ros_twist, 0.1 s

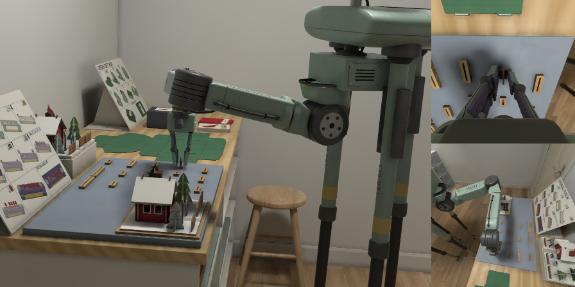R 507 -370 48, 0 0 -100, -93 37 0, 20. Base. Camera 958 1400 516, -30 -93 -22, -95 29 5

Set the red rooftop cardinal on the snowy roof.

twist: {linear: {x: 0.004, y: 0.000, z: -0.004}, angular: {x: 0.00, y: 0.00, z: 0.00}}
gripper: {position: 0.020}
cmd_vel: {linear: {x: 0.000, y: 0.000}, angular: {z: 0.00}}
